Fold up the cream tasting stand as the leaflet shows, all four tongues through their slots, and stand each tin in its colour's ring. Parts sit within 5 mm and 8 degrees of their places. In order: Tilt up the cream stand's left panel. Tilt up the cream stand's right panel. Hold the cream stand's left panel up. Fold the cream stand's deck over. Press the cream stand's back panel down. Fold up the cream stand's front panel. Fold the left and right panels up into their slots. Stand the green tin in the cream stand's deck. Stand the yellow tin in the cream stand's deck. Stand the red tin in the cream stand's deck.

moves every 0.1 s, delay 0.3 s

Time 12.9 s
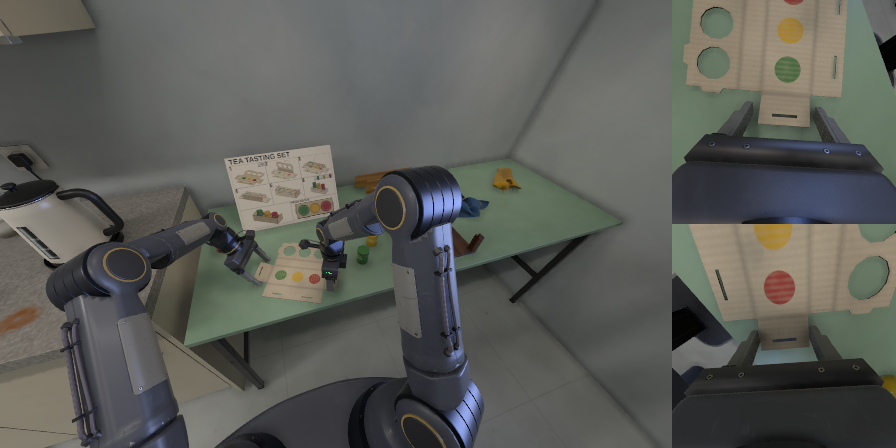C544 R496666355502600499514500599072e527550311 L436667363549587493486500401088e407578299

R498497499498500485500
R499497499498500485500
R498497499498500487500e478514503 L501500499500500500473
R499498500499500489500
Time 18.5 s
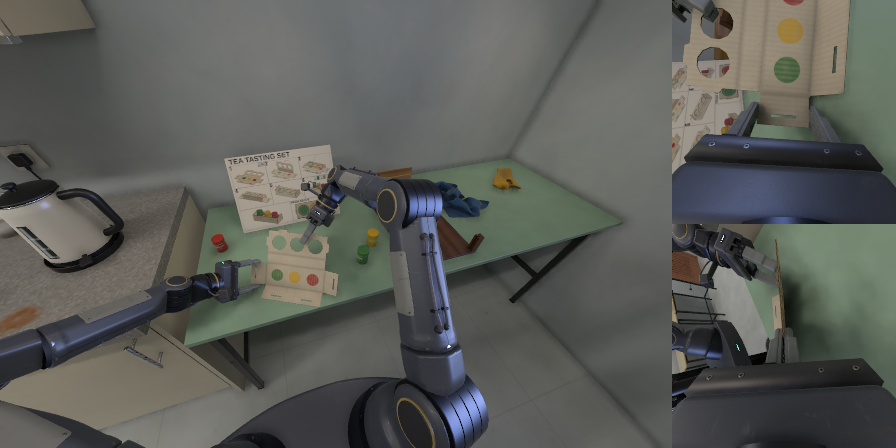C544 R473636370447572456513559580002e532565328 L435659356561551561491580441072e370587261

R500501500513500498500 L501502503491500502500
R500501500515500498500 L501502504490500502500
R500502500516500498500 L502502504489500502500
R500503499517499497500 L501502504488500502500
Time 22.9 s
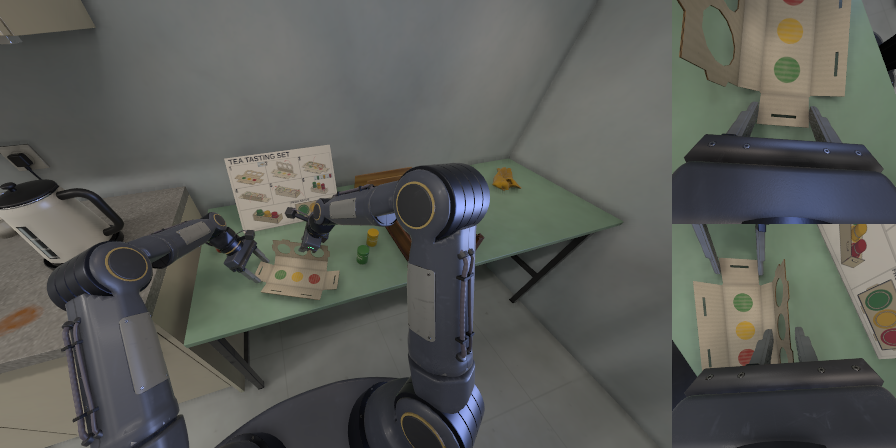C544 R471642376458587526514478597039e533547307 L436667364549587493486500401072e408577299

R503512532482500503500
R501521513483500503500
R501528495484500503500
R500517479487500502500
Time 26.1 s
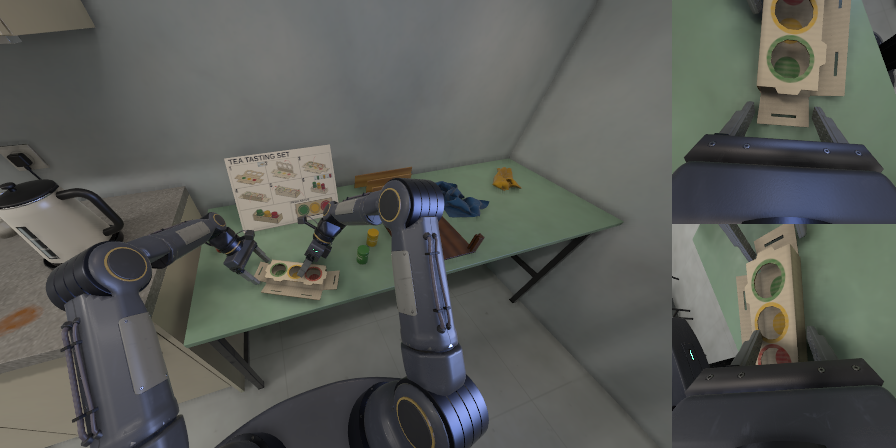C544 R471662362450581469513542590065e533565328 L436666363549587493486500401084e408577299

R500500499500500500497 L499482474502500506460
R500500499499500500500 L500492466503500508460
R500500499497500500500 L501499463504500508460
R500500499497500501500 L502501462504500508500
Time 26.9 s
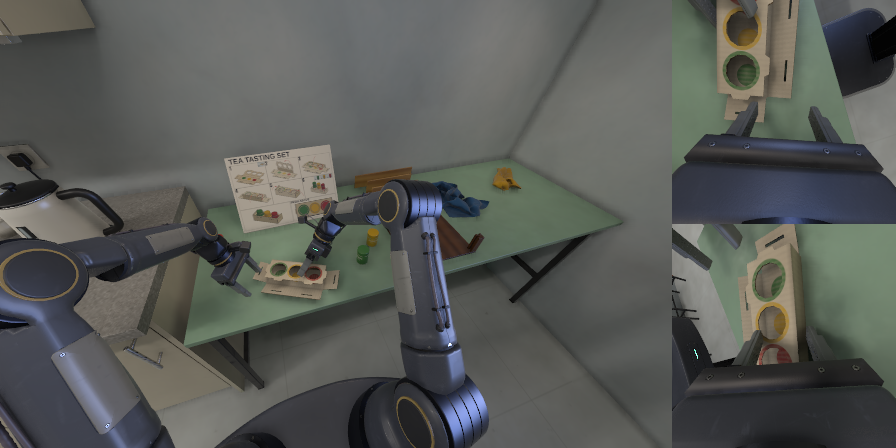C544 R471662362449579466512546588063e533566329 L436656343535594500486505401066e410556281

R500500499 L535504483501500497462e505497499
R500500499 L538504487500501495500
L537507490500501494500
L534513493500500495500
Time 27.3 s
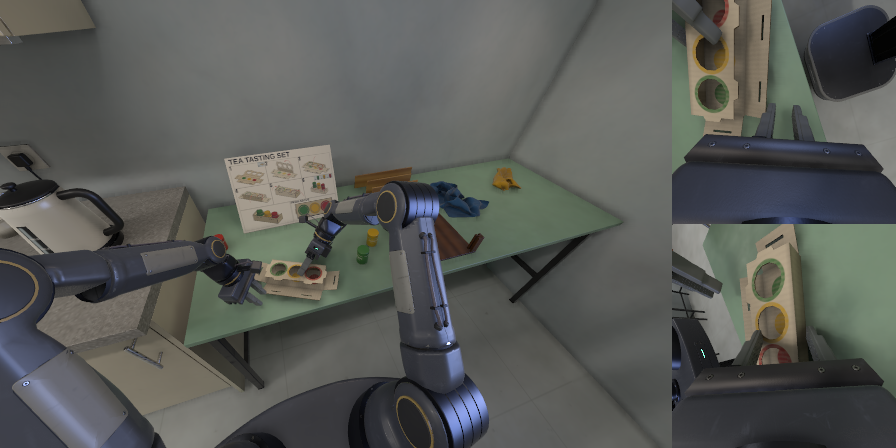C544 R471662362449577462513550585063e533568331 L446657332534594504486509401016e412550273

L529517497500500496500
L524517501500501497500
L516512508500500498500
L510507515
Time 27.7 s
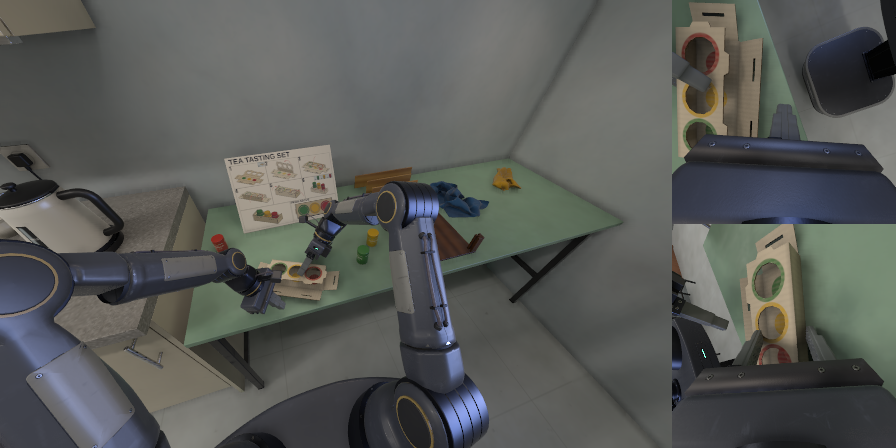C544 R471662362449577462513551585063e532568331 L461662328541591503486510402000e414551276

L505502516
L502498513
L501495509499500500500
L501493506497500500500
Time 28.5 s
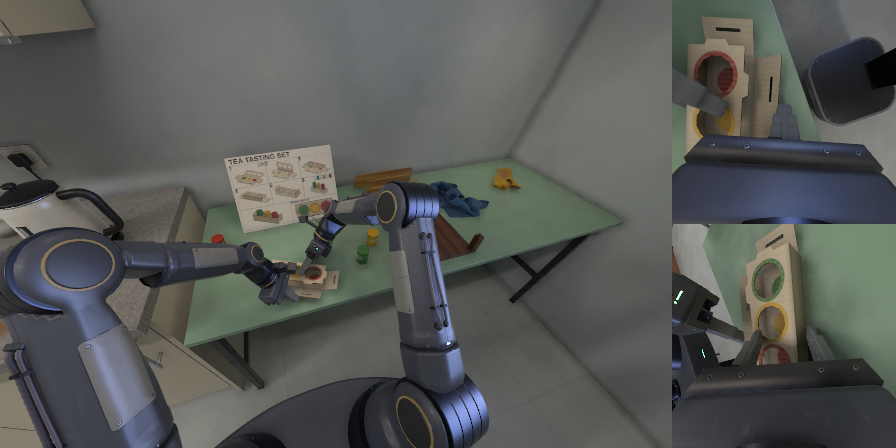C544 R471662362449577463513550585063e532568331 L468665337543590499485506401000e418557286

L502494512498500500500
L502495513499499500500
L502498513
L502500511
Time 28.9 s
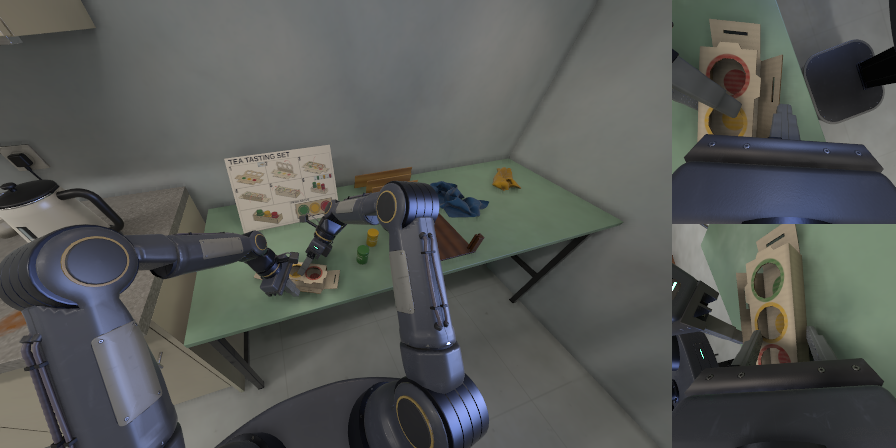C544 R471662363449578463514549586064e533568331 L469662340542591494485500401000e420558289

L501501507
hold
hold
hold
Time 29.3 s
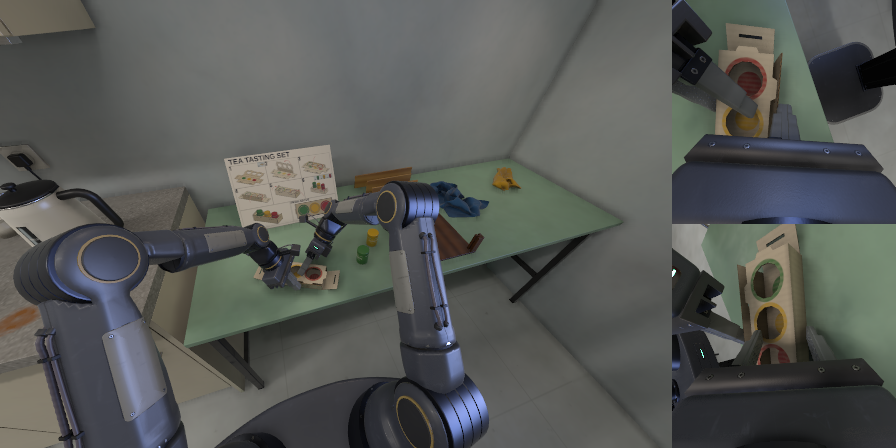C544 R471662362449578463513550586063e532568331 L469661344542591493485499401000e422559291

hold
hold
hold
hold
L500501502
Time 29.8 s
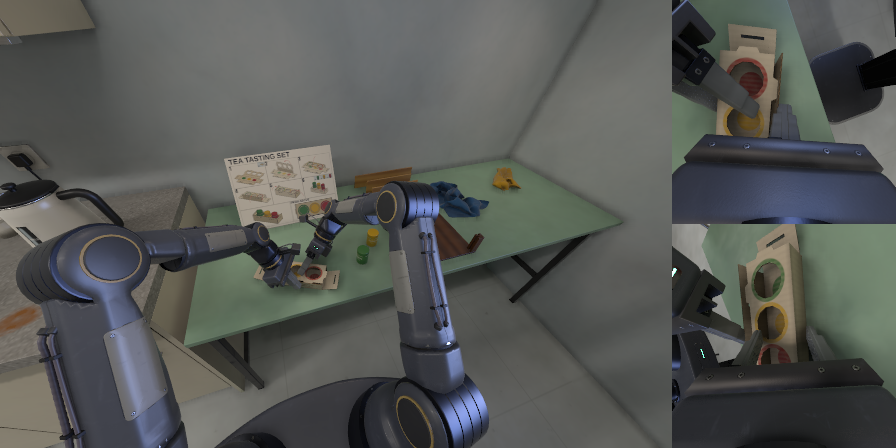C544 R471662362449577463513550586063e532568331 L469661345542590493485499401000e422559291

L500501504
R499501496500499501500
R499502496502499500500 L500501502
R499503495
R499504495502500500500
R499504495503500500500 L500501502
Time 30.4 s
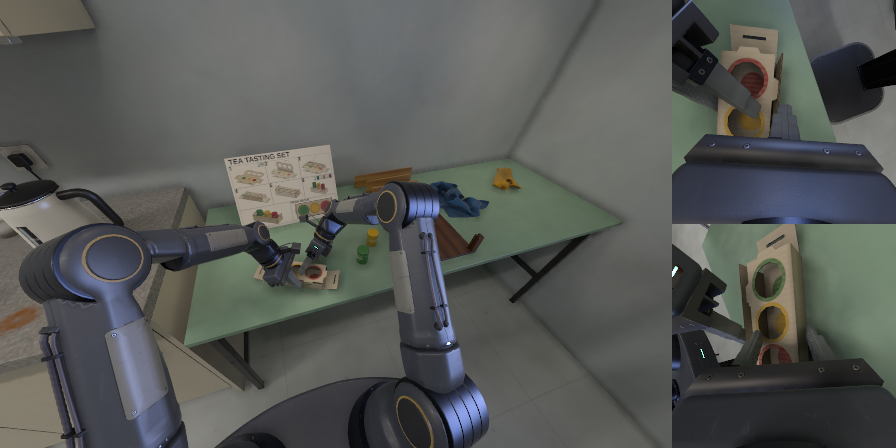C544 R471662362448577463513550586063e533568331 L470660345542590493485499401000e422560291

R499505495
R499505495501499499500 L500501503
L500501505
R499501497499500500500 L501500505
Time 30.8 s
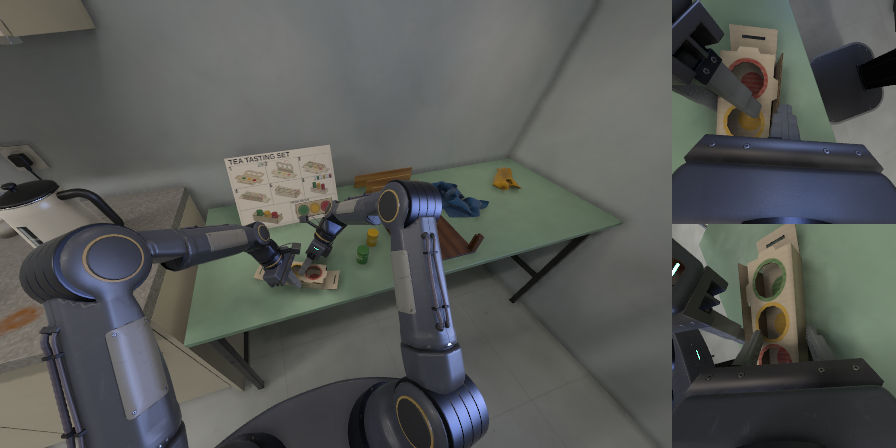C544 R471662362448579466513546588063e533567330 L469661345542590493485499401000e422560292

R499500497497500500500 L501500507
L501500509
L501500508
L501500507
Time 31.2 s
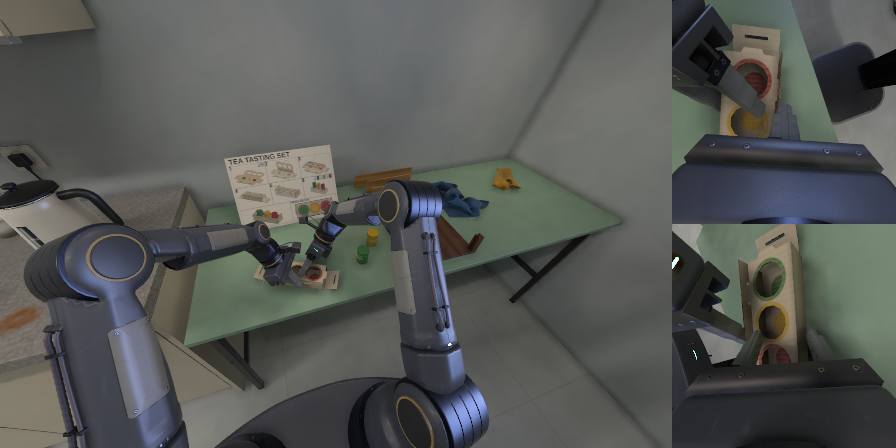C544 R471663362449579467513546588063e533567330 L470661346542591493485499401000e422560292

hold
hold
hold
hold
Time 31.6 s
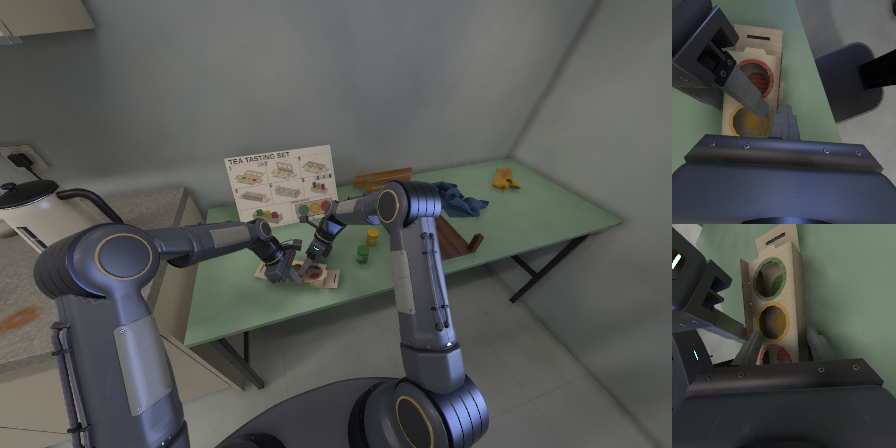C544 R471663363449579467514546588065e533567330 L470660348542590492485498401000e423561293

R501489499497500501500 L496497493502500500500
R505478504497501500482 L490492483502501500500
R514468504501500498500 L480484485
R522467499504499495500 L471477495501501501540
R526480493508498491500 L464479507501500504540
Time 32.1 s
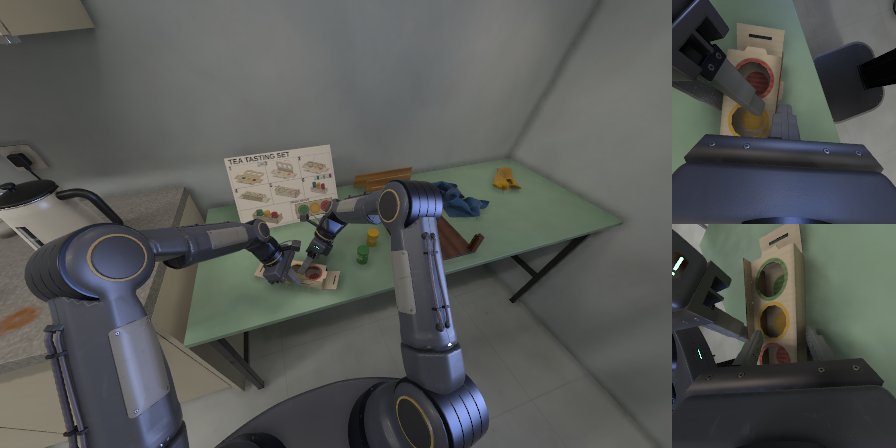C544 R472660363448578465514548587062e533567329 L469660346542591493484499401000e422560292

R528494490511497488500 L460486516501500508540
R530502488513497487500 L459494524501500511540
R529504488513497486500 L461500529502500513540
R528504488513497486500 L463503530503500514533
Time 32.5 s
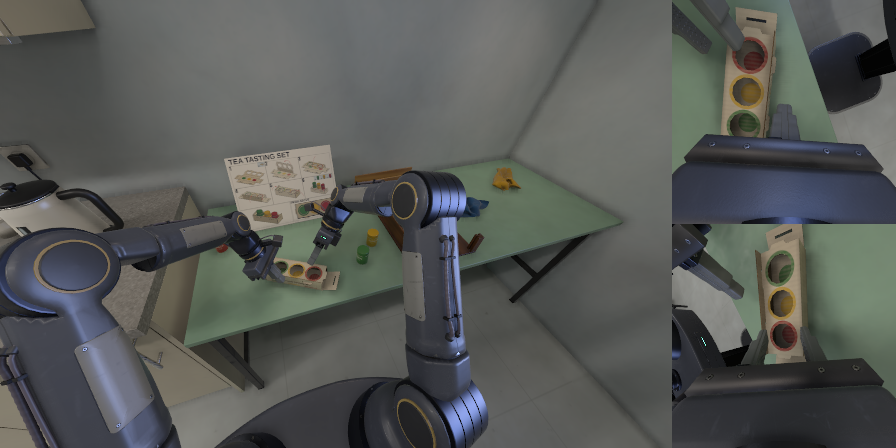C544 R481650363457586472517538591047e536558322 L455651346538592494484500401000e418556285

R528504488513497487500 L463505530503500514500
R530507488512497487500 L465511526502500512500
R530512489511498488500 L469518521501500509500
R524522492507499492500 L478525511501500505500
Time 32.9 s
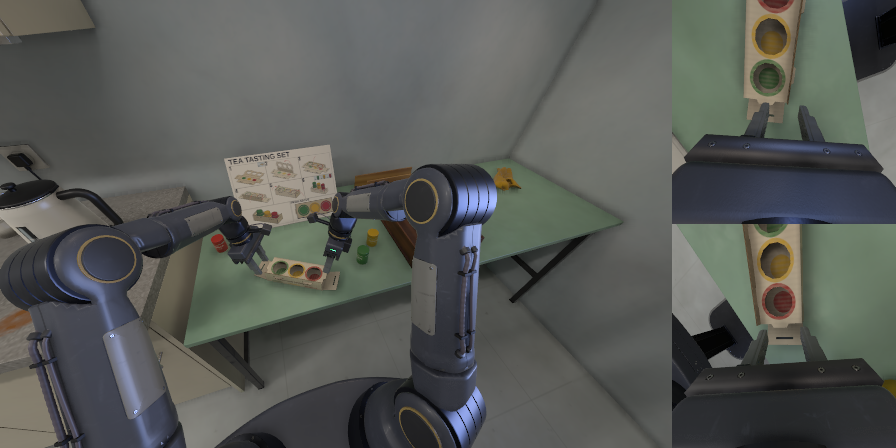C544 R494651357477597489518516597047e537548310 L438651359519598497484500401046e420559290

R516531495503499497500 L489529503
R508530498 L497526500e494513508
R502524499 L500520500
R500513499 L501510499
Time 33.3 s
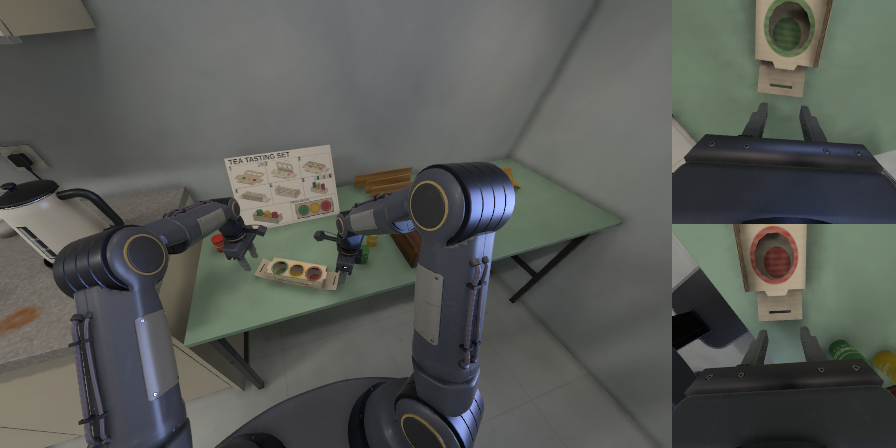C544 R505659354491600501517500599047e537544303 L426660367509600498484500401046e422566297

L501502499
hold
L500499499
hold
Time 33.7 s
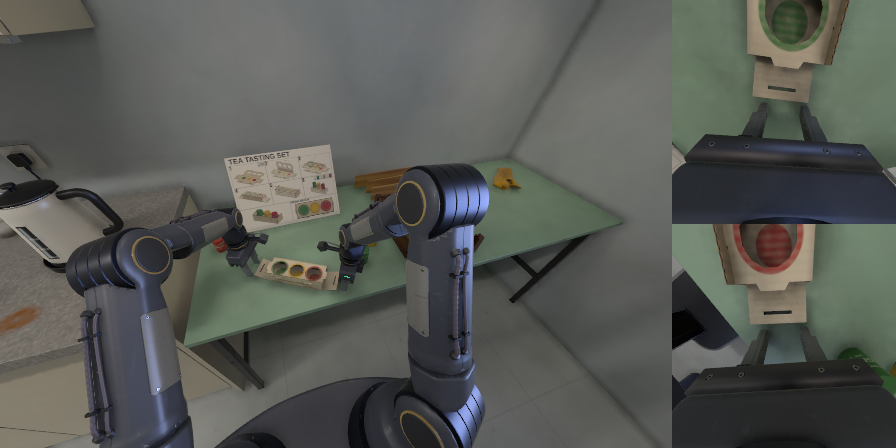C544 R507668353491600501516500599047e534548309 L426668367509600498483500401046e420570299

hold
R500500499
R499500499
R497499497500502499500 L503499502500502500500
R494499495500504500500 L505499504500504500500
R493500496500503500500 L507500502
R493499499 L507499500
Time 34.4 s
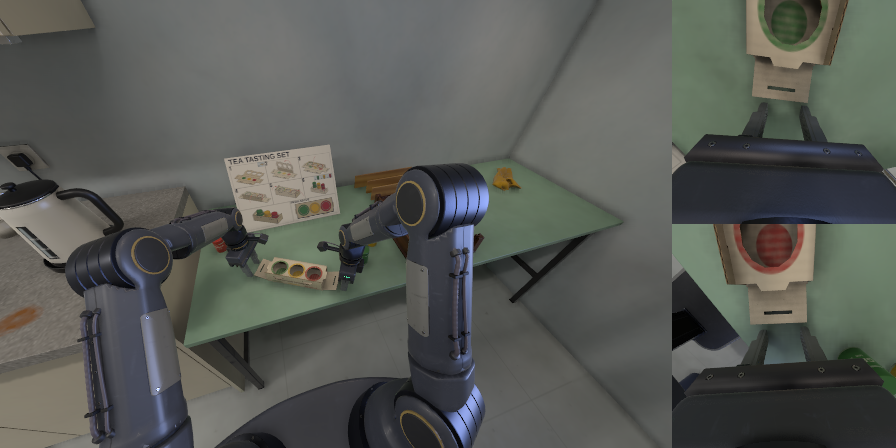C544 R507668353491600501516500599047e534548309 L426668367509600498484500401046e420570300

R494496501 L506496498500501501500
R495493501500500499500 L506493498
R492492501500500498500e496499499 L508492497501500502500
R490492501500500497500 L510493497501500502500
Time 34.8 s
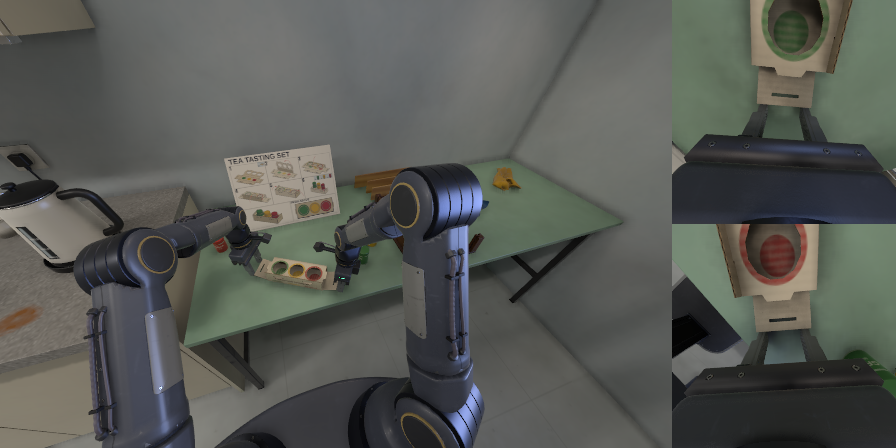C544 R504668352492600502520500598047e531547308 L429668368509600498480500402046e421571301

R489494502497500498500 L513494497503500502500
R489495502495500498500 L512496497505500502500
R490496501494500499500 L511496497506500502500
R490496500495500499500 L509496496505500501500
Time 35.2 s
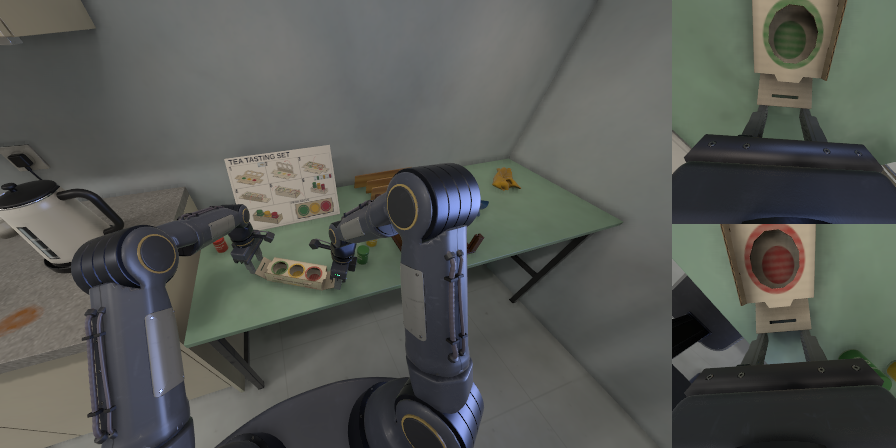C544 R501665353495600501520500598047e530547307 L431665368505600499480500402046e424568300

R491497501496500500500 L509496497504500500500
R492497501497500500500 L508497498503500500500
R494498501 L508498498502500500500
R493499501 L507499497
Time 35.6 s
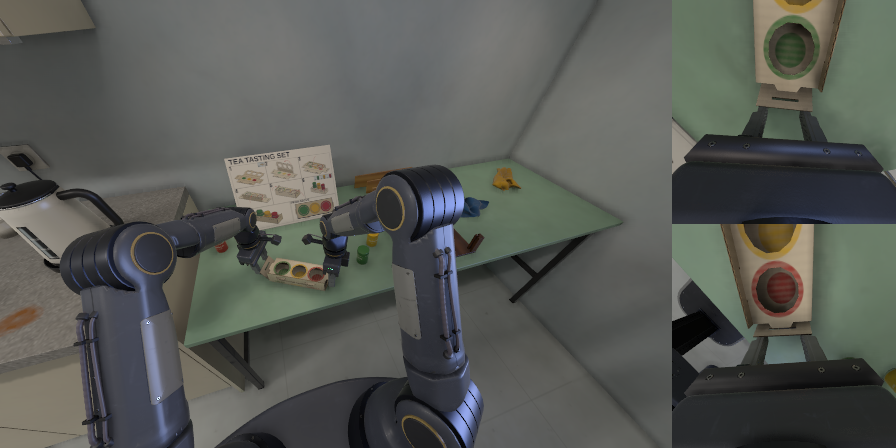C544 R497663354497600493520508598047e526549310 L436663367503600507479507402046e426563296

R492499501 L507499497
R492499501 L508499498
R495499500
L506499498
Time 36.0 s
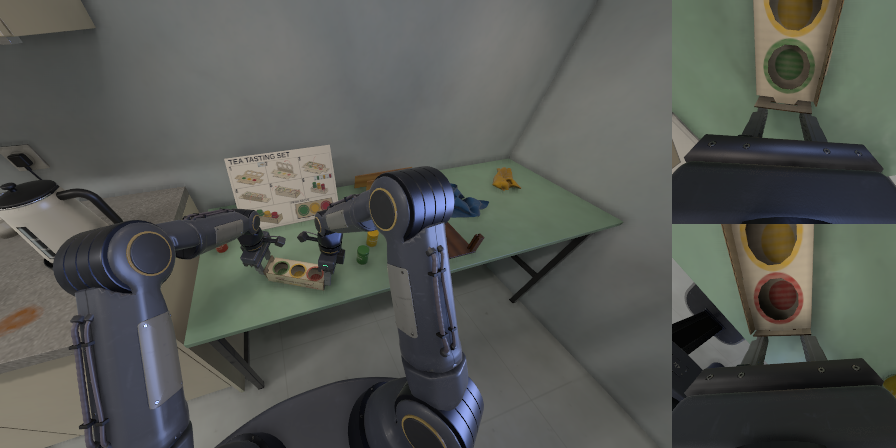C544 R494662355497599490520510597047e525550311 L439662366503599510480510403046e428561295

hold
hold
hold
hold
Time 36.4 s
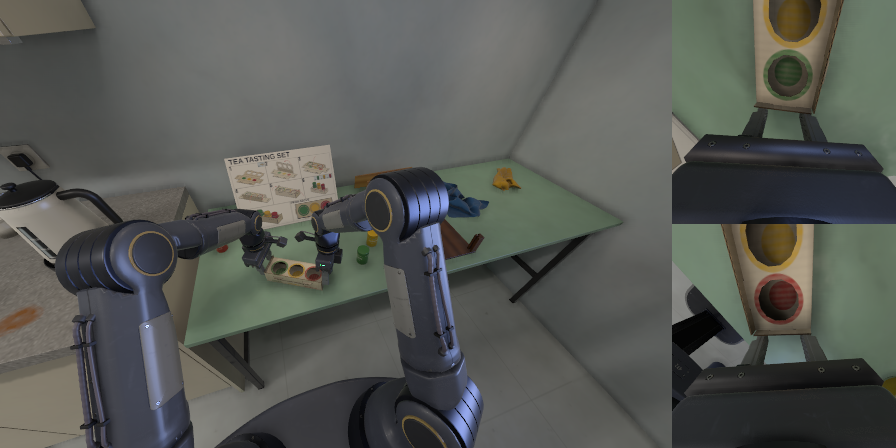C544 R492662355498599490520510597047e523551311 L439662366502599510480510403046e429561295

hold
R504493498 L497494500
R512486497501500502529 L490486501500500498529
R516475497502502503500 L488472499500499497500
R513468500503505504500 L494463492500498496500
R511474502505508506500 L499469480500494492500
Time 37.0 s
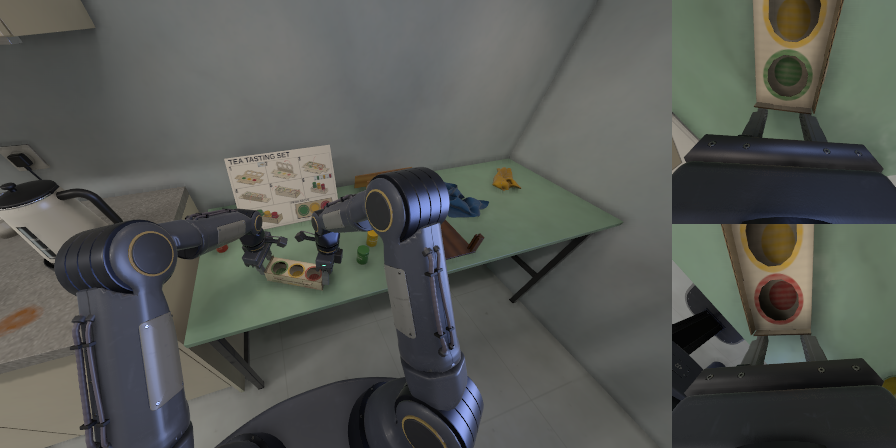C544 R493661355498599490520510597047e524550310 L439662366502599510479510403046e429560294

R512486504508511507500 L502480469499491488500
R513494506509512508500 L502486466499490486500
R513496506509512509500 L503487465499490485500
R514497507509513509500 L503488465499490485500
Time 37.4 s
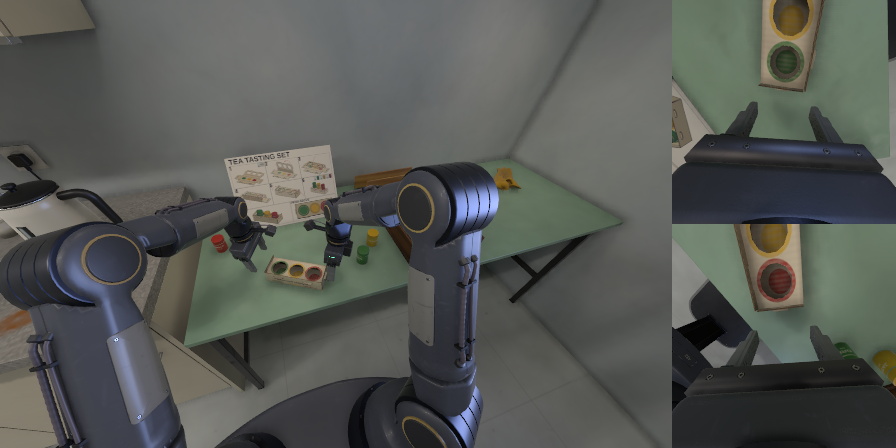C544 R499650355491599495526507596076e534544303 L436649362509599511485512402075e424555286

R514497506509513509500 L504488465499490485500
R514497506509512509500 L503488465499490486500
R514496506510512509500 L503487465499490486500
R513496506509512509500 L504487466499490485500
